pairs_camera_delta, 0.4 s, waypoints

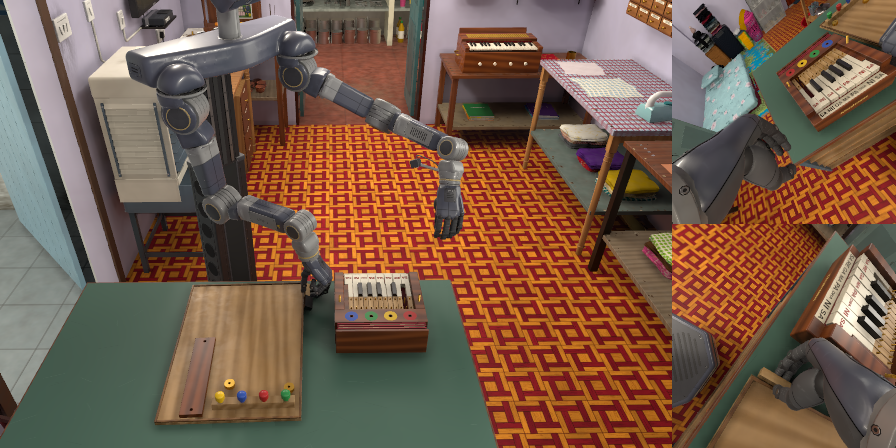R -80 192 1572, -43 75 50, 90 36 23, 10, tips 15 34 125, 23 59 125, 6 59 125, -9 40 63, -21 39 57. L 294 18 1566, -7 75 66, 3 -66 75, 20, tips 15 -29 124, 21 -64 125, 4 -64 126, -12 -65 122, -28 -67 109. Base. Camera 1890, 0 -83 -56

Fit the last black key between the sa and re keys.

R: position x=-1 y=-3 z=-2 grip=-10 thumb thumb_x=+1 thumb_y=+10 thumb_z=-3 index index_x=-1 index_y=-6 index_z=-1 middle middle_x=+0 middle_y=-5 middle_z=-1 ring ring_x=-1 ring_y=+0 ring_z=-4 little little_x=+0 little_y=+1 little_z=-4 | L: position x=+0 y=+0 z=+0 grip=-1 thumb thumb_x=+0 thumb_y=-1 thumb_z=+0 index index_x=+0 index_y=+0 index_z=+0 middle middle_x=+0 middle_y=-1 middle_z=-1 ring ring_x=+0 ring_y=+0 ring_z=+0 little little_x=+0 little_y=+0 little_z=+0 | base forward=+0 left=+0 turn_left=+0.0
